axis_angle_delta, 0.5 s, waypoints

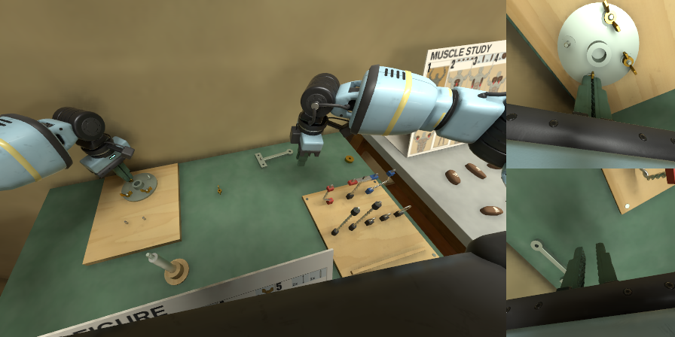R 543 -219 101, 0 0 -100, -98 21 0, 17. L 618 324 40, -1 0 -100, -80 61 1, 2. Base. Head -10 52. Camera 202 -13 530, 61 -11 -79, -17 -98 0

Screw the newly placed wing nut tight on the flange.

right position: 0.0 0.1 -0.1; rotation: 0.21 -0.66 -0.72 0.5
left position: 0.0 0.0 0.2; rotation: 0.00 0.00 1.00 4.2; gripper: 2.5
base: 0.0 0.0 0.0
